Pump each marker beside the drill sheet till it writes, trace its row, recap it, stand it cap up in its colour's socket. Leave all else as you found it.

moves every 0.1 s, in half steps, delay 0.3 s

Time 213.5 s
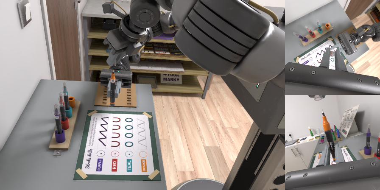C534 R485614412497501400400501503014e519592533 L484585415463587533566500575015e530528334

R531504455505508404500 L525500430e523504431
R534504452506508394500 L527500424
R535504454506508391500 L529500425
R535504456506508391500 L527500427
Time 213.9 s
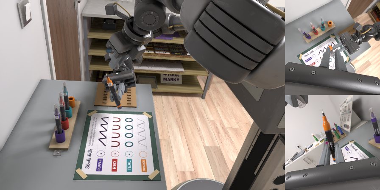C534 R488615407495504400409541506014e519593532 L487584406462586533566500575015e532527327

R537506455505510389500e488510469 L527500427
R535508454505512392500e486510465 L527500427
R535510454505516392500e489516462 L529500425
R535514454505520392500e492522462 L529500425
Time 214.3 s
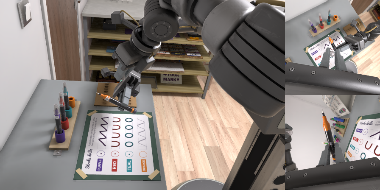C534 R495616398495512401461591513014e517596527 L492584391462586533566500575015e538528313

R534518455506524391500e493524458 L527500424
R534520455505524392500e493524455 L527500427
R535520454505526392500e493522452 L527500427
R535520454506526394500 L527500427
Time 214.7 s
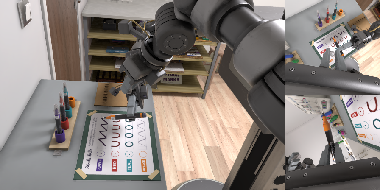C534 R502618388495519402535592516014e515599520 L498584376462586533566500575015e546530299

R534518458507524399500 L527500427e561510447
R530516462505522409500 L527500424e569502450
R523512472503516432500 L527500427e569504452
R515508481503510453500 L527498427e565512457
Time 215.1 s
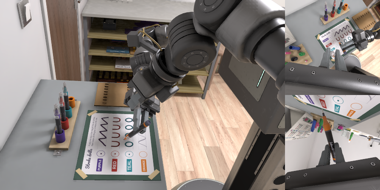C534 R508622380494526403585552509014e513603510 L502585363462587533566500575015e557533287

R508504491501504476500 L527500430
L525500436
L518500451
R500500500500500500500 L512498470
